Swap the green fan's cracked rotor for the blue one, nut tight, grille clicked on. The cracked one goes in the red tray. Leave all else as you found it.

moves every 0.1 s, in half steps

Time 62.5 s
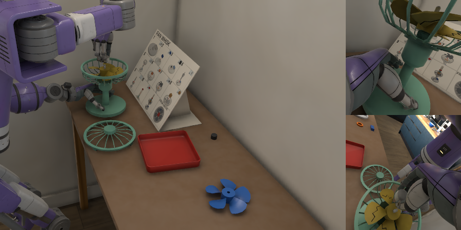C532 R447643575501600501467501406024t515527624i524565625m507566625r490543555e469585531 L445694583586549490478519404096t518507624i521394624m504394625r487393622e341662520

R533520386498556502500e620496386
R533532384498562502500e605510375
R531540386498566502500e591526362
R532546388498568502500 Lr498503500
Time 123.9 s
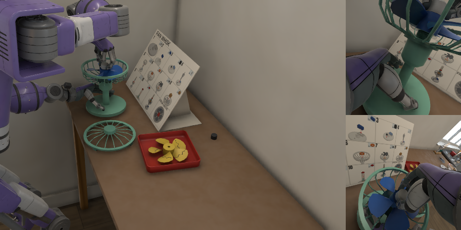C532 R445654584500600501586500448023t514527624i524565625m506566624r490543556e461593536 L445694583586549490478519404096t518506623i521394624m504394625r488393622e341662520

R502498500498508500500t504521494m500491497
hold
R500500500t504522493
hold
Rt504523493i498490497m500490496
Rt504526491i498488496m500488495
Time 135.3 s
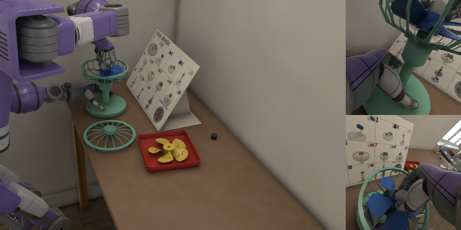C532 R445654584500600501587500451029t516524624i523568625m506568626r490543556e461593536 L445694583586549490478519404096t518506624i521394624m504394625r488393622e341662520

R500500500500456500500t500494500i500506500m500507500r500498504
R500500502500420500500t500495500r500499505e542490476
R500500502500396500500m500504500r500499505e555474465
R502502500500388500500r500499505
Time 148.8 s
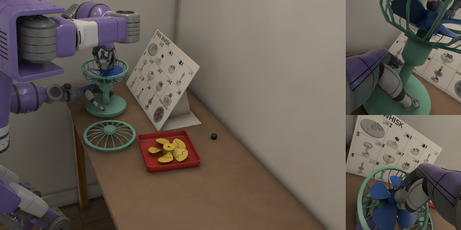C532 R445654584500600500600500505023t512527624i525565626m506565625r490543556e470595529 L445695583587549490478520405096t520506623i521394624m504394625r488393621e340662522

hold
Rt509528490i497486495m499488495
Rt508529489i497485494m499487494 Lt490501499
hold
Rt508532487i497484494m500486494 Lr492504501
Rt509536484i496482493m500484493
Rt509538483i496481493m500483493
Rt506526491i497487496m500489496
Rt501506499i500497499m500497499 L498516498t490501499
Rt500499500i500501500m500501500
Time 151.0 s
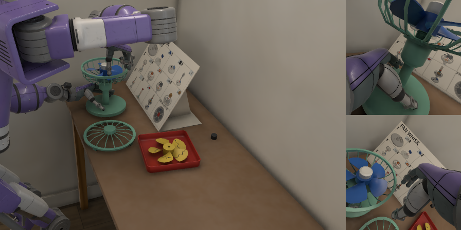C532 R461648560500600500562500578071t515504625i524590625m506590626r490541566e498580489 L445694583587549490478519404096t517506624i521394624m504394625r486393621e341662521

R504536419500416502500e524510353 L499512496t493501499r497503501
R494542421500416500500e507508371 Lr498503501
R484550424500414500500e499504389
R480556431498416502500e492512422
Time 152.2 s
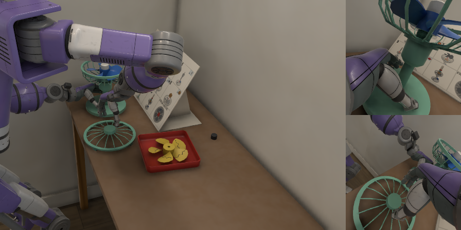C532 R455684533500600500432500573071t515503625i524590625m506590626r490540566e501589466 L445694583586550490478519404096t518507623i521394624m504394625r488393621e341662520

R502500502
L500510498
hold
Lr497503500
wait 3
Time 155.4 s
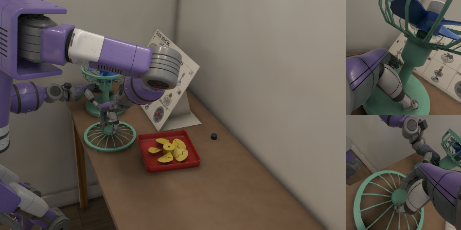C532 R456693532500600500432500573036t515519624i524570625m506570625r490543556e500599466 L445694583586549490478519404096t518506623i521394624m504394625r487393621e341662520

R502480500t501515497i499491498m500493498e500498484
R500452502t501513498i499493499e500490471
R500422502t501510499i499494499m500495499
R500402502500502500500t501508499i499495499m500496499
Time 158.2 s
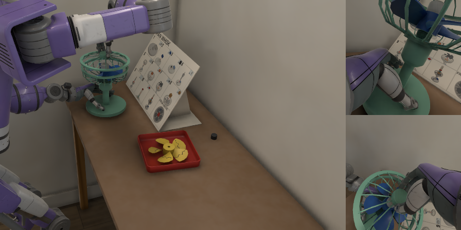C532 R445640584500600500445500583037t515518625i524570626m506570626r490544556e493575501 L445694583586549490478519404096t518506623i521394624m504394625r488393622e341662520

Rt501506499i499496499r500499501
Ri499497499m500498499r500499502 Lt493501499
Rt501505499r500498503
Rt501510499i499496499m500497499
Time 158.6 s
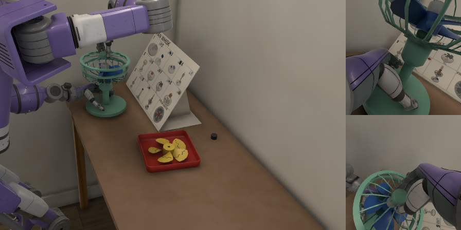C532 R445640584500600500445500583037t516518624i524570625m506570625r490542558e493575501 L445694583586549490478519404096t518506623i521394624m504394625r488393622e341662520

Rt501513498i499494499m500495499r500500501
Rt501520496i499491498m500492498r500501499
Rt501520496i499489498m500491497r500501498
R498510502502500500500t501517497i499490498r500501498
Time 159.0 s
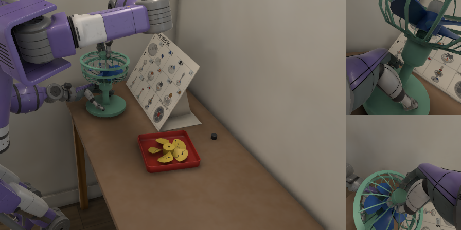C532 R445640584500600500445500583036t516519624i524570626m506570626r490542558e493575501 L445694583586549490478519404096t518506623i521394624m504394625r488393622e341662520

R497524503503500497500t501514498i499492498m500493498
R497528503503500497500t501511498i499494498m500495498r500500499 Lr497503500
R498524502t501509499i499495499m500496499
R500524500t501507499i499496499m500497499
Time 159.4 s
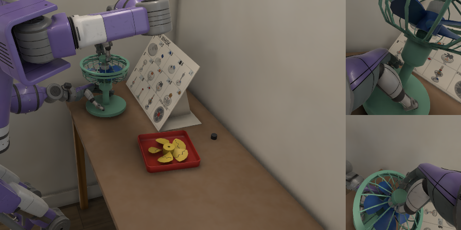C532 R444645585501600502445499583036t516518625i524570625m506570625r490543556e493578502 L445694583586549490478519404096t518506623i521394624m504394625r487393621e341662520

R500524500t501509499i499495499
R500524500m500496499
R502532500t501513498i499494499m500495499e497510507
R502534500t501520496i499491498m500492497
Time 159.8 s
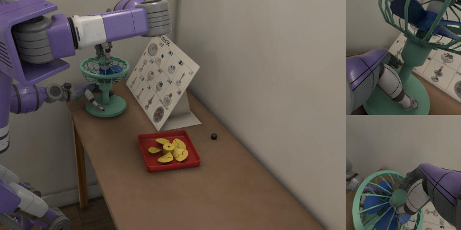C532 R444647585502600502445499583037t515517624i524569625m506569625r490543556e493578503 L445694583586549490478519404096t518505623i521394624m504394625r487392621e341662520

R504536499t501525495i499489498m500490497
Rt502527494m500490496 Lt492502499r498504502
R503534497t502528494
R503526497t501526495m499491497
R503518497t501524496i498491498m499492498
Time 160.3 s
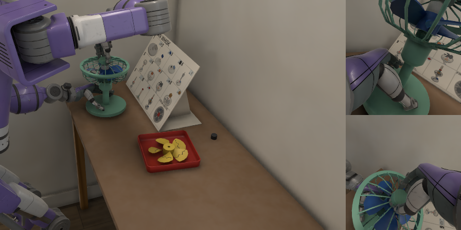C532 R444647585502600502445499584036t516517624i524568625m506567625r490543556e492578503 L445694583586549491479519404096t518505623i521394624m504394625r487393622e341662520

R503510497t501521496i498492498m500493498
R504504499t501517497i499493498m500495498
Rt501512498i499495499m500496498r500501499
R502502500t500509499i500496499m500496499
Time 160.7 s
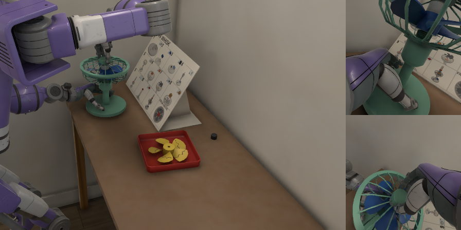C532 R444647585501600502445499583036t515518624i524569625m506569625r490543556e493578503 L445694583586549491479519404096t518506623i521394624m504394625r488393622e341662520

Rt500510499 Lt492501500
Rt500513498i499493499m500494498
Rm500493498
Rt500512498
Rt500511499i499495499m500495499
Rt500509499m500496499
Ri499496499r500499501
Rt500507499m500497499r500499502 Lt491501499
R502502502t500505499i500497499r500499503 Lr497503500
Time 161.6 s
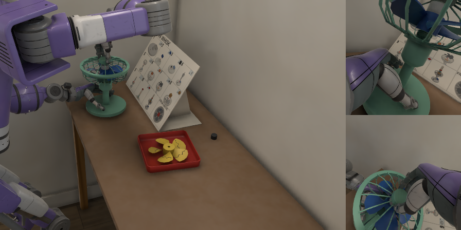C532 R444647585501600502445499583037t515518625i524570626m506570626r490543556e493578502 L445694583586549491479519404096t518506624i521394624m504394625r488394622e341662520

R502498502r500499503
R500496502t500507499i499495499m500495498
Rt500511499i499493499m500493498
Rt501517497i498491498m500491497r500500499 Lr498502501
Ri499491498r500501498
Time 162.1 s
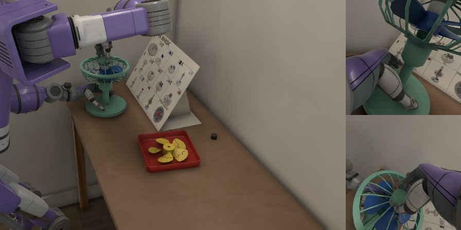C532 R444646585501600502445499583036t516518625i524569626m506569625r490542559e493578502 L445694583586549490478519404096t518506624i521394624m504394625r487393621e341662520

Rt500514498i499493499m500493498
Rt500511498i499494498m500495498r500501498 Lt492501499
Rt500508499i499495499m500496499
Rt500507499i499496499m500497499
Rt500506499i499497499r500499501
Rr500499502
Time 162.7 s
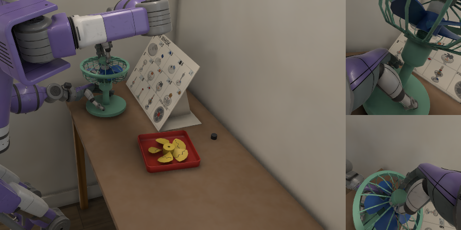C532 R444646585501600502445499583037t516518625i524570625m506570626r490543557e493578502 L445694583586549490478519404096t518506623i521394624m504394625r488393621e341662520

Rt500506499r500499503
Rt500509499i500495499m500495498
Rt500513498i500493499m500493498r499500500
Rt500516497i499492498m500492497r500501498
Rt500515497
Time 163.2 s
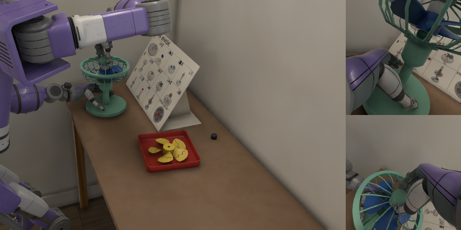C532 R444646585501600502445499583036t516518625i524569625m506569625r490543558e493578502 L445694583586549490478519404096t518506623i521394624m504394625r488393621e341662520

Rt500513498i499494499m500494498r500501498
Rt500511498i499495499m500495498 Lr497502501
hold
Rt500509498i499495499
Rt500509499
hold
Rt500512498i499494499m500494498
Rt500513498
Rt500512498
Rt500511499i500495499m500495499
Rt500509499
Rt500508499i500496499m500496499
Rt499507499i499497499m500497498r500499501
Rt499505499r500499502
Ri499498500m500498499r500498503
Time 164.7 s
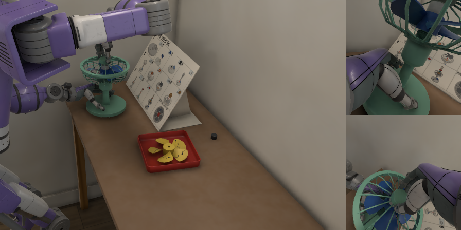C532 R444646585501600502445499583037t515517625i524570625m506570625r490542558e493578502 L445694583586549490478519404096t518506623i521394624m504394625r488393622e341662520

Rt500506499i500496499m500496499r500499503
Rt500511498i500494499m500494498
Rt500515497i499492498m500492497r500501499
Rt500510499i499495499m500495499
Rt500502500i500499500m500499500r500500499
Rt500499500i500501500m500501500r500499501
Rt500498500i500502500m500502500
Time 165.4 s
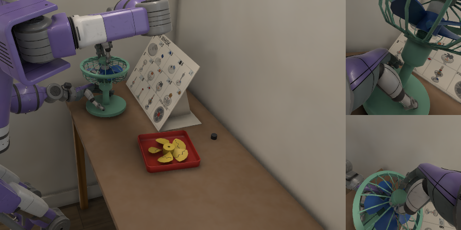C532 R444646585501600502445499583039t516516625i524570626m506570626r490541559e493578502 L445694583586549490478519404096t518506623i521394624m504394625r487393622e341662520

R502500500t500498500i500503500m500503500
Rt500497500i500503500m500503500
Rt500494500i500509500m500509500r500500502
Rt500490500i499513500m500513500r500499504
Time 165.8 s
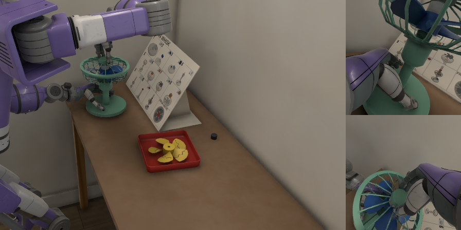C532 R444646585501600502445499583050t515512625i524577626m506577626r490541561e493578502 L445694583586549490478519404096t518506623i521394624m504394625r488393622e341662520

Rt500489500i499515500m500515500r500499505
Rt500493500
Rt500498500r500500502
Rr500500501
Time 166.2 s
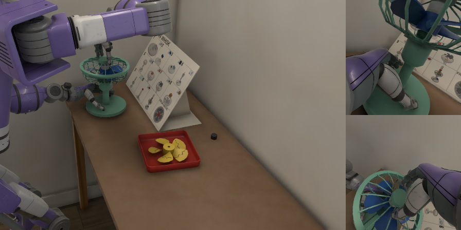C532 R444646585501600502445499583071t515504625i523589626m506589626r490540565e493578502 L445694583586549490478519404096t518506623i521394624m504394625r488393622e341662520

L500506498
L500496498
R500494500 L492484500t493501499r498503501
R500472500r500500501 L470478503
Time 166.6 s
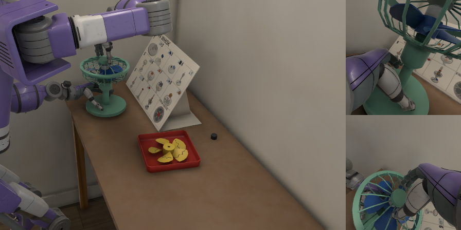C532 R444645585501600502445499583070t515504625i523590626m506590626r490540565e493578502 L444692583586550490478518404096t511506623i521394624m504394625r485395622e341662518

R498450498 L448472506t500503500r502499500
R492436494e498460490 L430468508t503505501r502498499
R489428488 L421464512t504505500r502498499
R483424479 L416462511
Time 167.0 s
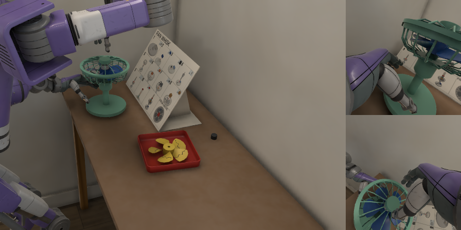C532 R443631583502600502445499583070t515504625i523590626m506590626r490540566e493570500 L429685585586550490478519404096t514511623i521394624m504394625r487394622e329658518

R478430476 L416464511
R481442480 L416462511
R486462485 L420466510
R494482491 L434472509
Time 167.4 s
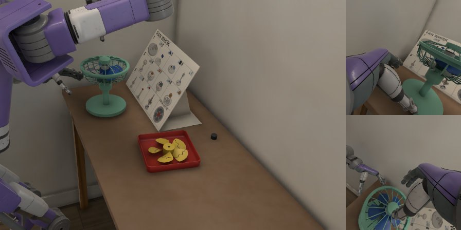C532 R439620579502600502445499583070t515504625i523590626m506590626r490540566e493564497 L413678587586550490478518404096t515512623i521394624m504394625r487393622e311651520

L455480508
L478490503
R500502502
L500500500
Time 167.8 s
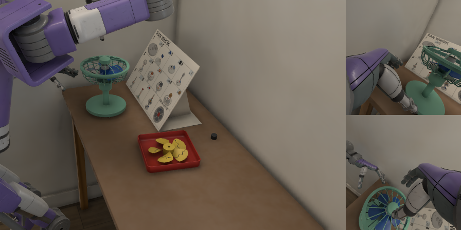C532 R439620579501600502445499583070t515504625i523590626m506590626r490540566e493564496 L407675588586550490478518404096t515512623i521394624m504394625r487393622e304646522

hold
hold
hold
hold
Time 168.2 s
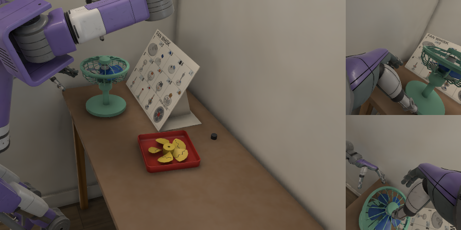C532 R439620579501600502445499583070t515504625i523590626m506590626r490540566e493564497 L407675588586550490478519404096t515512623i521394624m504394625r487393622e304646522

hold
hold
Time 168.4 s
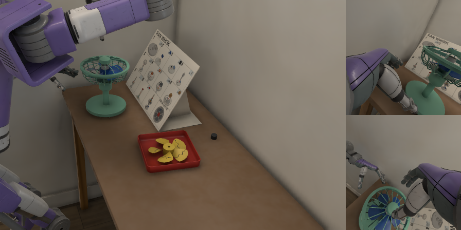C532 R439620579501600502445499583070t515504625i523590626m506590626r490540566e493564497 L407675588586550490478519404096t515512623i521394624m504394625r487393622e304646522

hold
hold
hold
hold
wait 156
done
